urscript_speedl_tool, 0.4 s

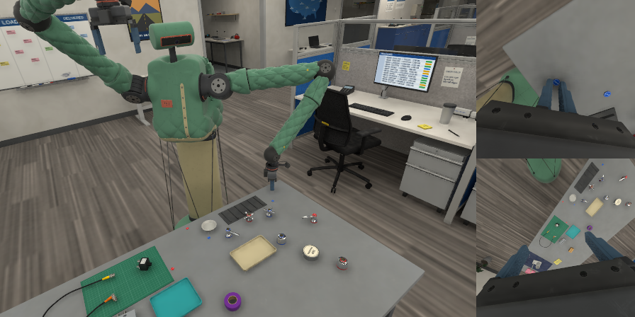R -384 97 921, 0 100 0, 100 0 -10, 110. L 139 889 1238, 0 100 0, -10 0 -99, 13. Camera 902, -3 49 87, 100 6 0

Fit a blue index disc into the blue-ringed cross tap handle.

speedl(in_tool([0.000, 0.000, 0.000, 0.00, 0.00, 0.00]), a=5) # right
rq_move(0) # right
speedl(in_tool([0.000, 0.001, -0.013, 0.01, 0.00, 0.00]), a=5) # left
rq_move(229) # left
